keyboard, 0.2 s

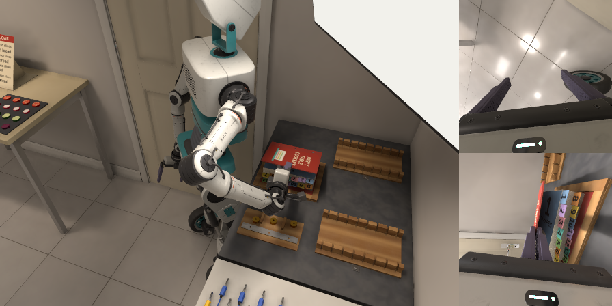R 211 914 943, 34 24 91, -8 97 -22, 3. L -373 1467 1410, -32 94 -11, 88 34 33, 128. Base. Camera 1860, -1 67 75, 100 2 0

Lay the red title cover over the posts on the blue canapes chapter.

R> f7 w1 x3
